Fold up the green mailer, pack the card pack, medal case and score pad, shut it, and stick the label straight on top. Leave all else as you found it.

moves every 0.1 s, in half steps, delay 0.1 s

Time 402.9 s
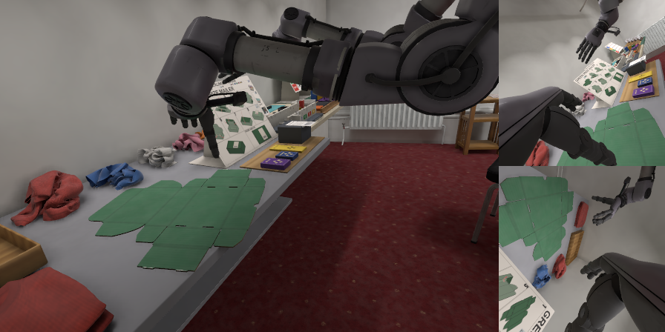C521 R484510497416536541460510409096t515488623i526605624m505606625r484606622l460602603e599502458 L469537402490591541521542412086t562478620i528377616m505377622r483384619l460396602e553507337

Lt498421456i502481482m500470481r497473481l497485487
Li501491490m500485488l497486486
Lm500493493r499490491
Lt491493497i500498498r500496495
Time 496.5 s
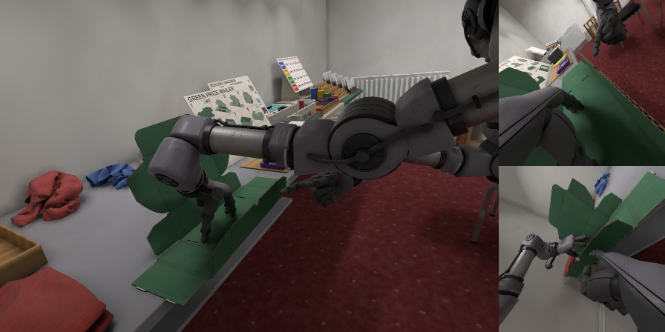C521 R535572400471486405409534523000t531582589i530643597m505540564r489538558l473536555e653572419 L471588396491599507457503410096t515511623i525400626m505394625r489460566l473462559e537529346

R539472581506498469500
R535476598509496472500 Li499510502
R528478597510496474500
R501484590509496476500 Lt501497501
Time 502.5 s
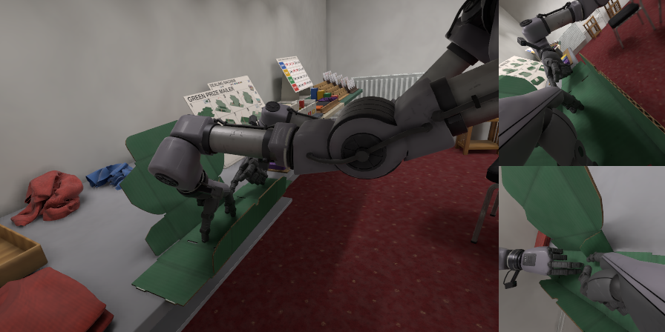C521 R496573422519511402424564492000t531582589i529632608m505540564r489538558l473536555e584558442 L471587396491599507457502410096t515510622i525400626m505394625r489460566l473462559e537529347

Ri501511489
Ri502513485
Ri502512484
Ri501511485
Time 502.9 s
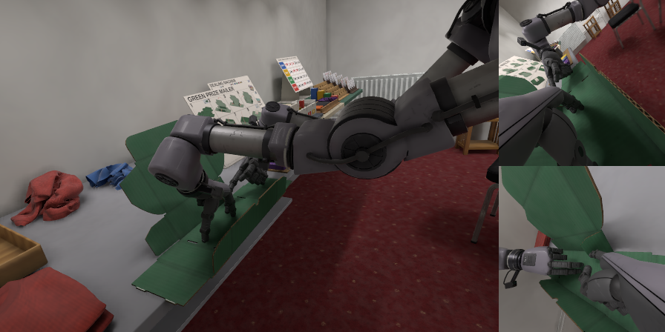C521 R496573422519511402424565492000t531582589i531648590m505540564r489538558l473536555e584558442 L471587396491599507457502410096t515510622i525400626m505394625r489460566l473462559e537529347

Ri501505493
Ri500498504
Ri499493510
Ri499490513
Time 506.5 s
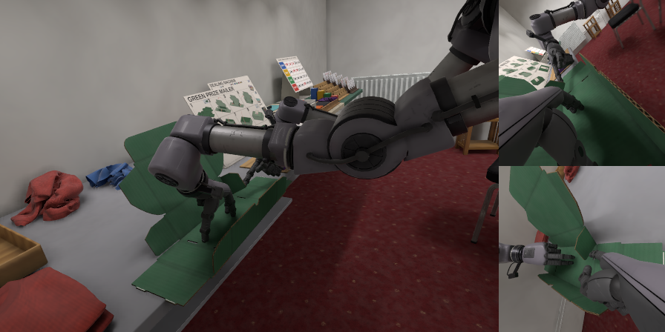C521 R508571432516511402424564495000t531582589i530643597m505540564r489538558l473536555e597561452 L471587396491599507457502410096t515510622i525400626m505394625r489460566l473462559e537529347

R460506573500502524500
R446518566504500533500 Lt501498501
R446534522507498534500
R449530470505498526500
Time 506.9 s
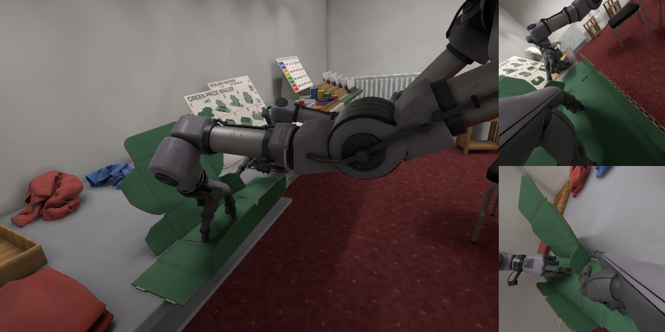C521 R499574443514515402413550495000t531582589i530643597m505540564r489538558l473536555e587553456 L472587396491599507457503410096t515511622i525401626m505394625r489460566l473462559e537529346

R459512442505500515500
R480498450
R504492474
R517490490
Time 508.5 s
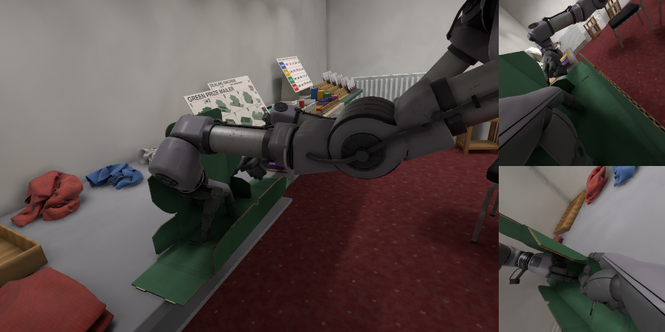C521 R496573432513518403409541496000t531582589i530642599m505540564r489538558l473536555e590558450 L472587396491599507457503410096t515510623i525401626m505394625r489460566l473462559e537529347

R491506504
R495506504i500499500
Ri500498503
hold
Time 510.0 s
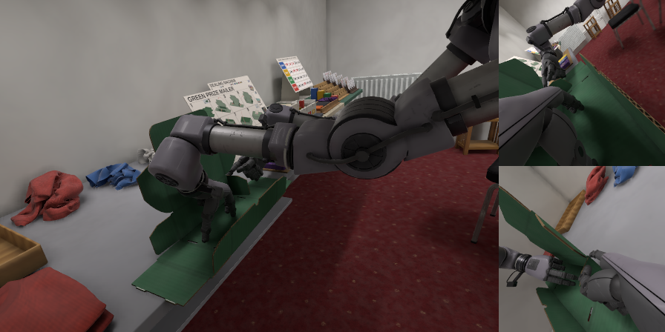C521 R495574433513518403409541496000t531582589i530643597m505540564r489538558l473536555e588557450 L472587396491599507457503410096t515510623i525401626m505394625r489460566l473462559e537529347

R515504519513500505500
R524506540524498509500
R531508550529498511500
R535510548532498512500
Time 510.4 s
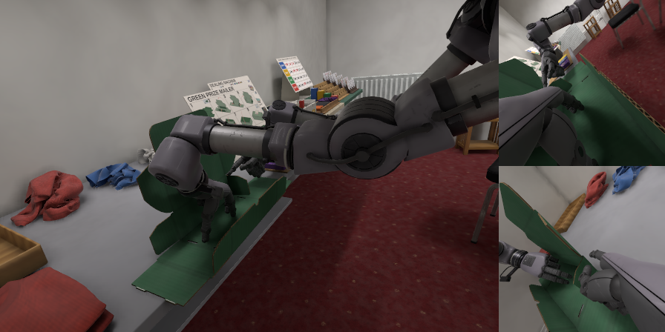C521 R498575440512533406407536501000t531582589i530643597m505540564r489538558l473536555e592557453 L471587396491599507457503410096t515510623i525401626m505394625r489460566l473462559e537529347

R554514528533492514500 Lt501498500
R576518512533488516500
R589522502535486515500
R592522500536484517500 Lt501497501
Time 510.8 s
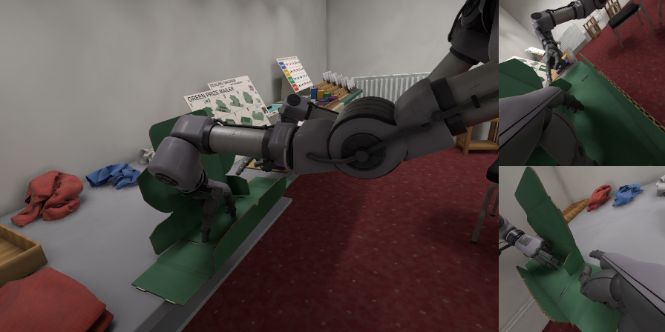C521 R512579445513557419403525502000t531582589i530643597m505540564r489538558l473536555e606562457 L471587396491599507457502410096t515510623i525400626m505394625r489460566l473462559e537529347

R590522499536484517500
R590522499535484515500
R591522499535484515500
R591522497533486514500
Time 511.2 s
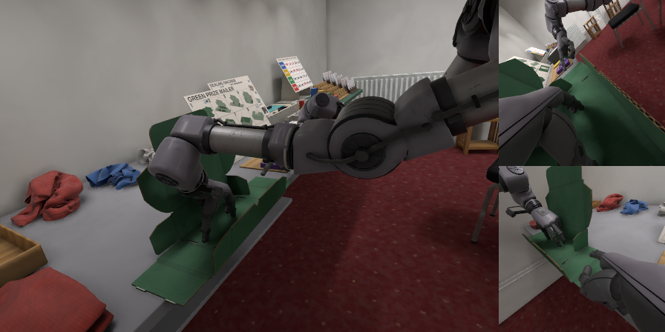C521 R533585446512580442401511495000t531582589i530643597m505540564r489538558l473536555e627563461 L472587396491599507457503410096t515510623i525401626m505394625r489460566l473462559e537529347

R581518481521494508500 Lt501498500
R573512463508502503500
R568508452500506500500
R562508453499506498500 Lt501497501
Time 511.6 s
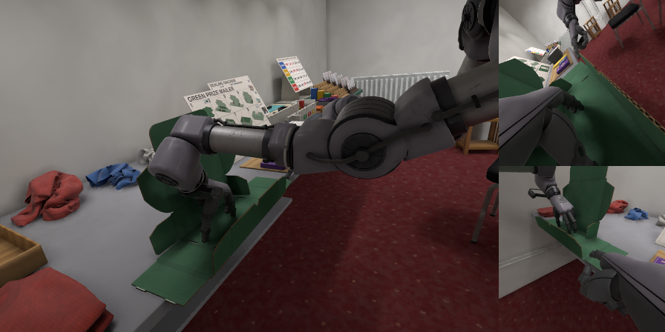C521 R547587439509584447400509497000t531582589i530643597m505540564r489538558l473536555e646561461 L471587396491599507457503410096t515510623i525401626m505394625r489460566l473462559e537529347

R526510451
R483512448
R461512443
R463512446
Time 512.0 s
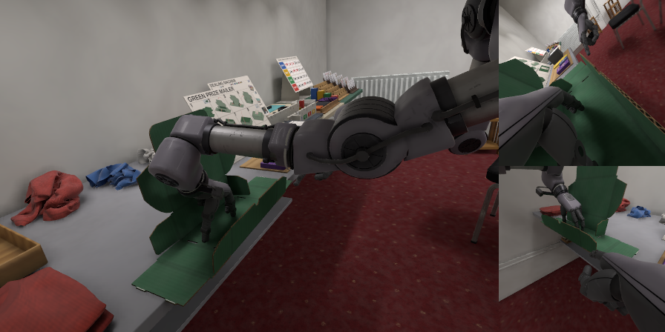C521 R545589430509584447400509498000t531582589i530643597m505540564r489538558l473536555e643570443 L472587396491599507457503410096t515510623i525401626m505394625r489460566l473462559e537529347

R478508466
Lt501498500
R504500500500500500500
hold
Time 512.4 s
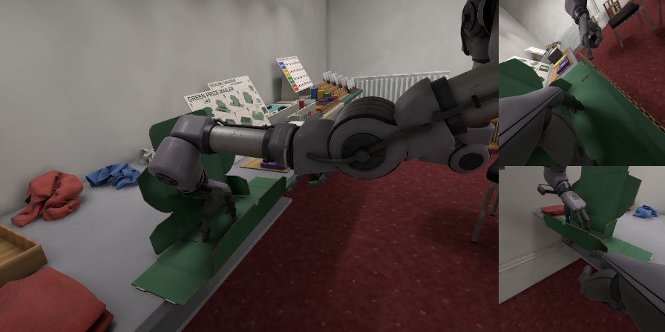C521 R542590426509584446400509498000t531582589i530643597m505540564r489538558l473536555e637573434 L471587396491599507457502410096t515510623i525401626m505394625r489460566l473462559e537529347

hold
hold
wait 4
R495502513
R487502525502498499500
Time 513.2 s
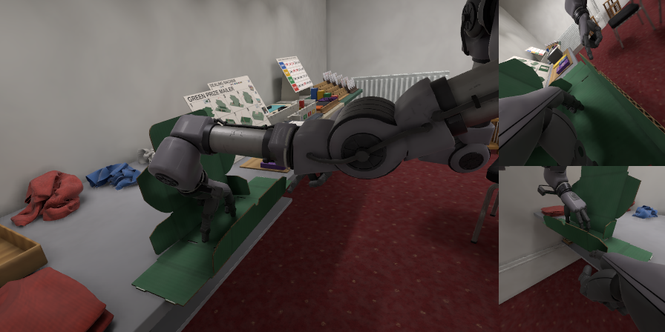C521 R541590427509584447400509498000t531582589i530643597m505540564r489538558l473536555e637573435 L471587396491599507457502410096t515510623i525400626m505394625r489460566l473462559e537529347

R483502532508490503500
R484500527514482507500
R482502528517478508500
R482500528517476508500
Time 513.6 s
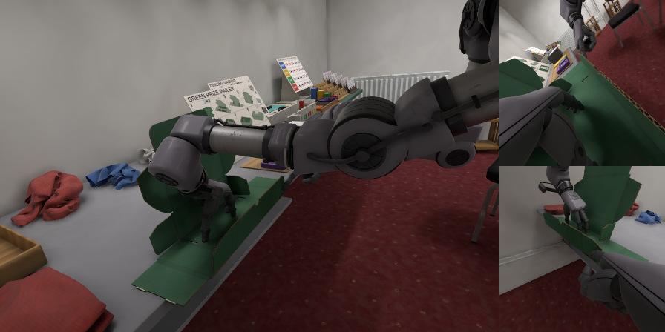C521 R537590433511588455401506487000t531582589i530642598m505540564r489538558l473536555e631572441 L471587396491599507457502410096t515510623i525400626m505394625r489460566l473462559e537529347

R481500526517476510500i500502498
R479500522517478510500i500503497
R477498521517478510500i501504495
R477498521517476510500i501504494
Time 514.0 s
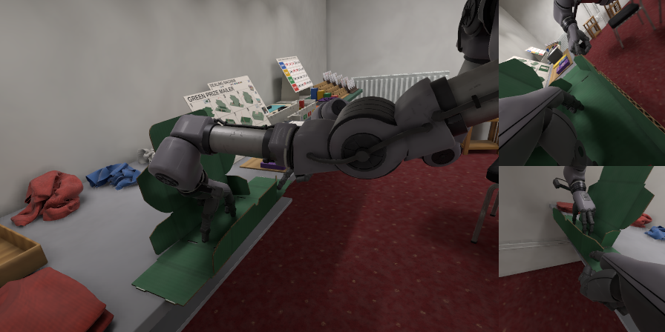C521 R532590439512594468404502471000t531582589i530643597m505540564r489538558l473536555e624571443 L471587396491599507457502410096t515510623i525400626m505394625r489460566l473462559e537529347

R476498520517474510500
R472498517516474511500
R472498515516474512500i500501498
R471498513516474512500i500499501
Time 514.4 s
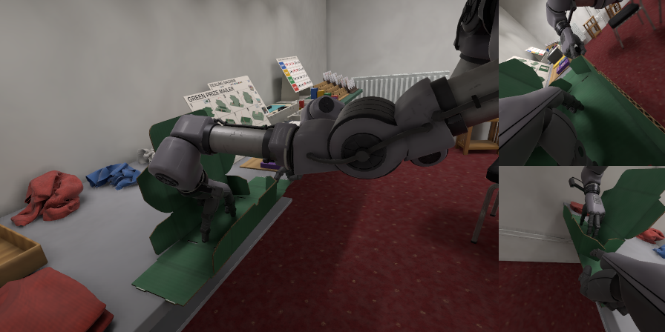C521 R526590443509598482412499453000t531582589i531645594m505540564r489538558l473536555e615570443 L471587396491599507457502410096t515510623i525400626m505394625r489460566l473462559e537529347

R472496510516474512500i500498504
R471496509515472513500i499495507
R470498507515472513500i499495507
R471498504514474511500
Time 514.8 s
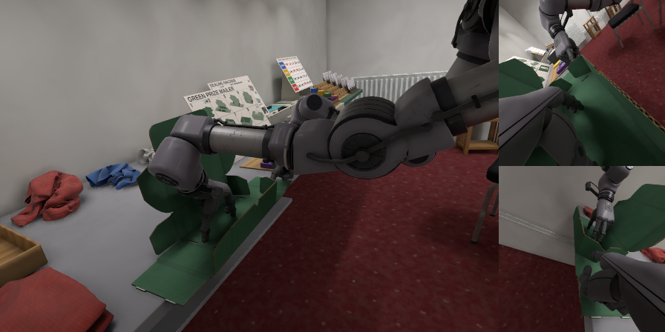C521 R518589446501600496425497434000t531582589i530639602m505540564r489538558l473536555e607569442 L471587396491599507457502410096t515510623i525400626m505394625r489460566l473462559e537529347

R472498502515474513500i500501499
R471498498515474513500i501505493
R472498497515476513500i501505493
R472496495513476514500i501505493
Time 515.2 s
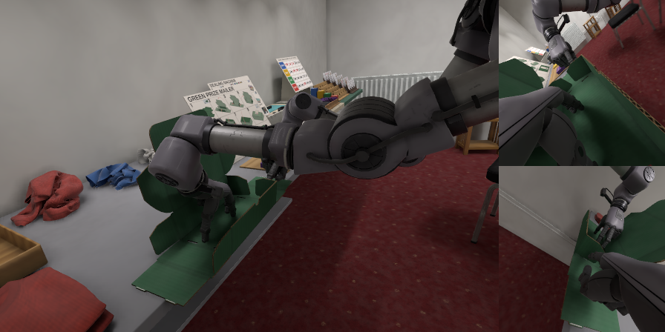C521 R512588447492600504437498422000t531582589i530641599m505540564r489538558l473536555e599567439 L471587396491599507457502410096t515510623i525400626m505394625r489460566l473462559e537529347

R468496488514472516500i501507490
R467496480513472514500i501508490
R474500472509476509500i501506493
R483504472503482503500i500499502
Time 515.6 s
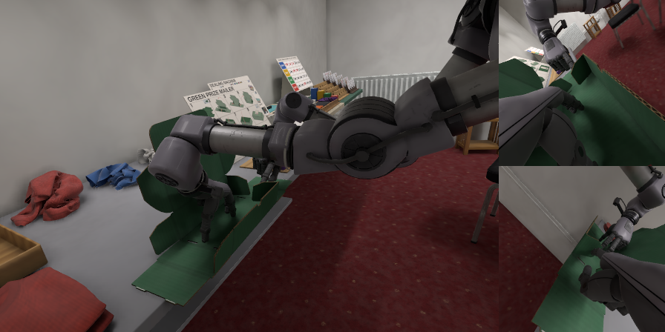C521 R504587444481598510453500412000t531582589i531649589m505540564r489538558l473536555e592565434 L471587396491599507457502410096t515510623i525400626m505394625r489460566l473462559e537529347

R492504473500486500500i499494509
R497504473500490500500i499492511
R506506475i499490511
R512506477
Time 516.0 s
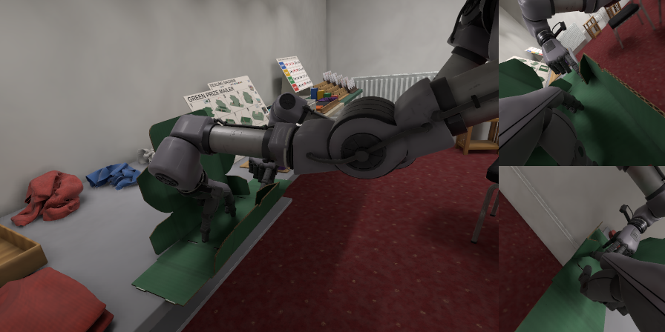C521 R502588438480598508460500408000t531582589i530640601m505540564r489538558l473536555e590565429 L471587396491599507457502410096t515510623i525400626m505394625r489460566l473462559e537529347

R514506483i500501499
R511506486i501506493
R507504492i501505493
Ri501505493
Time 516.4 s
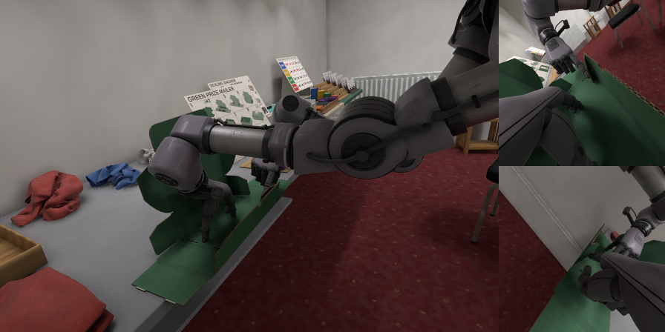C521 R504589436480598509460500408000t531582589i530641601m505540564r489538558l473536555e591566427 L471587396491599507457502410096t515510623i525400626m505394625r489460566l473462559e537529347

hold
hold
Ri501505493
Ri501505493
Ri501505493
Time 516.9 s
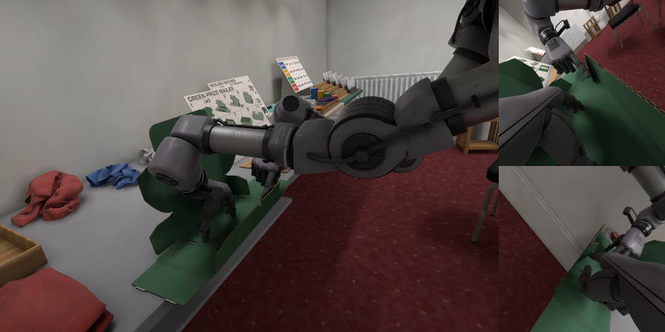C521 R504589436480598509460500408000t531582589i530644597m505540564r489538558l473536555e591566427 L471587396491599507457502410096t515510623i525400626m505394625r489460566l473462559e537529347

Ri501505493
Ri501505493
Ri501505493
Ri501504493
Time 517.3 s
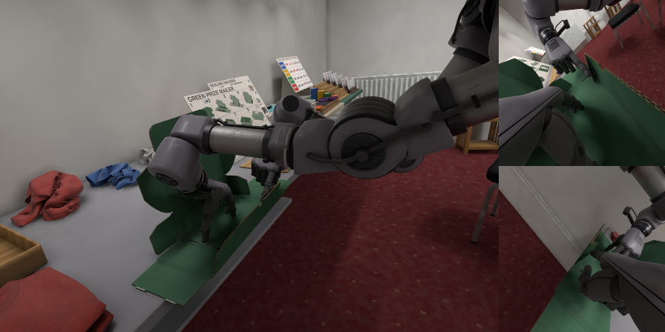C521 R504589436480598509460500408000t531582589i531648591m505540564r489538558l473536555e591566427 L471587396491599507457502410096t515510623i525400626m505394625r489460566l473462559e537529347

Ri500503494
Ri500502496
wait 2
R505502498i500502497
hold
Ri500501498
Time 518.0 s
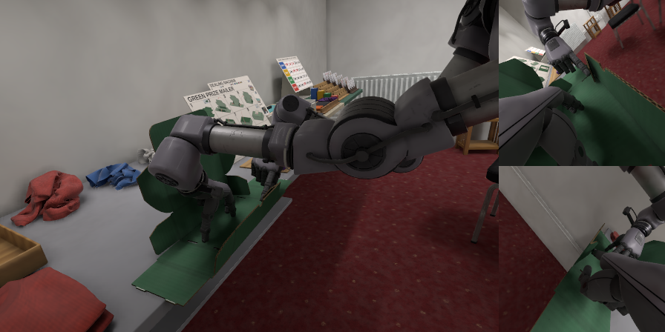C521 R504589436480598509460500408000t531582589i531650588m505540564r489538558l473536555e591566427 L471587396491599507457502410096t515510623i525400626m505394625r489460566l473462559e537529347

Ri500498503
Ri499494508
Ri498488515
Ri498487515
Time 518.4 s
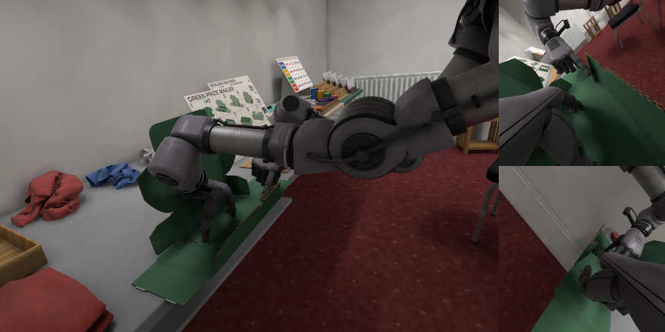C521 R504589436480598508460500408000t531582589i531646593m505540564r489538558l473536555e591566427 L471587396491599507457502410096t515510623i525400626m505394625r489460566l473462559e537529347

Ri498486513
Ri499492507
Ri500502497
Ri502514486
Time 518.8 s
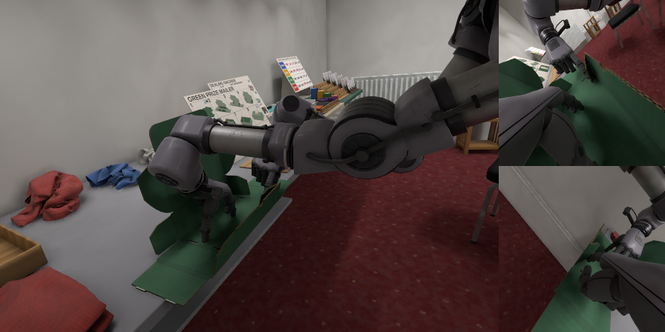C521 R504589436480598508460500408000t531582589i529632608m505540564r489538558l473536555e591566427 L471587396491599507457502410096t515510623i525400626m505394625r489460566l473462559e537529347

hold
Ri502513485
Ri501510485
R503500501i501506490
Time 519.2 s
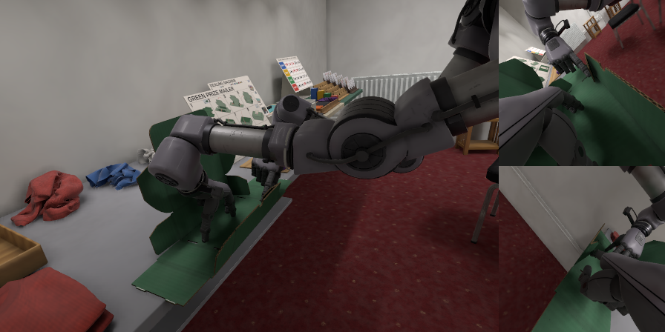C521 R504589436480598509460500408000t531582589i531650588m505540564r489538558l473536555e591566427 L471587396491599507457502410096t515510623i525400626m505394625r489460566l473462559e537529347

R498498510i500499501
R494496520i499496506
R498496529500504500500i499496506
R507498534500510500500i500499501
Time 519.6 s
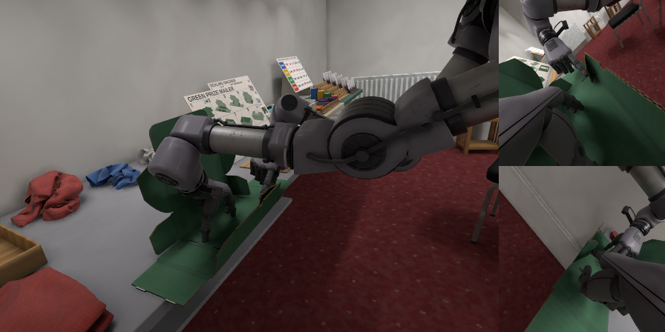C521 R503588439480598509460500409000t531582589i531646593m505540564r489538558l473536555e590565431 L471587396491599507457502410096t515510623i525400626m505394625r489460566l473462559e537529347

R517500534499516498500
R524500529499518498500i500501498
R526500519496518495500
R526504510492516493500
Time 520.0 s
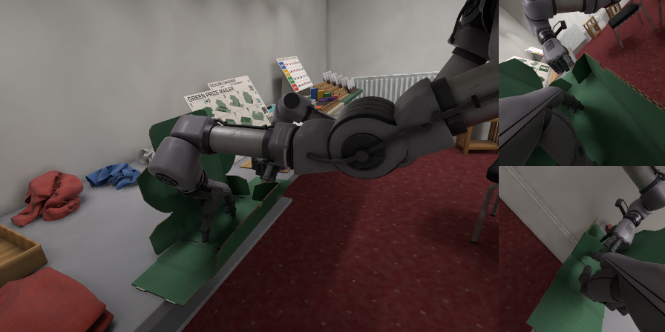C521 R506587446482598510449500414000t531582589i530643597m505540564r489538558l473536555e595566436 L471587396491599507457502410096t515510623i525400626m505394625r489460566l473462559e537529347

R524506505491516491500
R522504505493514490500
R516502502495510494500
R509502500
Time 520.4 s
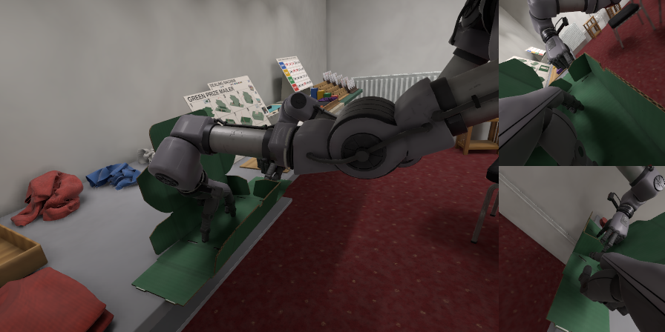C521 R510588447489599506440499420000t531582589i530643598m505540564r489538558l473536555e598567438 L471587396491599507457502410096t515510623i525400626m505394625r489460566l473462559e537529347

hold
hold
R518504501494512492500 Lt500498501
R531506501487522486500
